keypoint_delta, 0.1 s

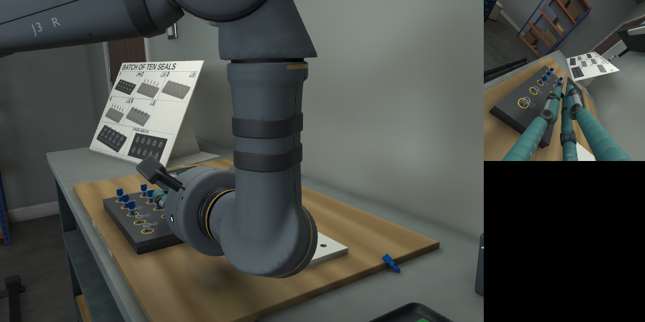R -126 200 618, -49 12 87, -6 -99 10, 13. Base. Camera 278, -1 25 97, 100 4 0

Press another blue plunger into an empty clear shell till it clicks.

R500500500500495500500504500
